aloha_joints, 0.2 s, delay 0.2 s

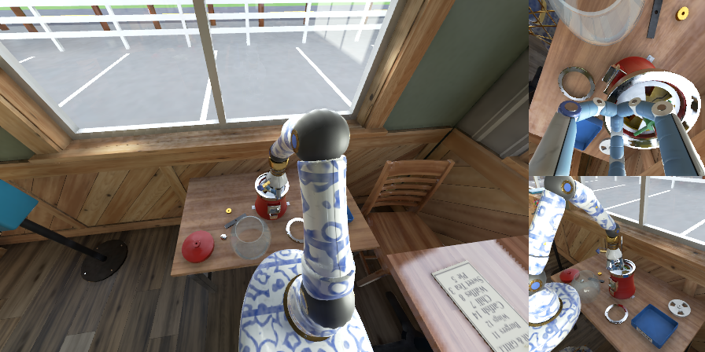R joints -5 29 -1 111 2 39 -1, 488 33 216, 0 1 -100, 100 7 0, 0, tips 0 -8 134, 6 4 134, -7 4 133. Torso joints 581. Base. Head -7 49. Camera 18 142 882, 66 -8 -75, -12 -99 0
[-0.082, 0.515, -0.015, 1.946, 0.028, 0.683, -0.022, 0.00, 0.000, -0.008, 0.134, 0.006, 0.004, 0.134, -0.007, 0.004, 0.133, 0.581, 0.000, 0.000, 0.000, -0.121, 0.849]

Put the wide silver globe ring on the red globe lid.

[-0.083, 0.515, -0.015, 1.946, 0.028, 0.683, -0.022, 0.06, 0.000, -0.031, 0.141, 0.002, 0.001, 0.131, -0.003, 0.001, 0.131, 0.581, 0.000, 0.000, 0.000, -0.122, 0.849]
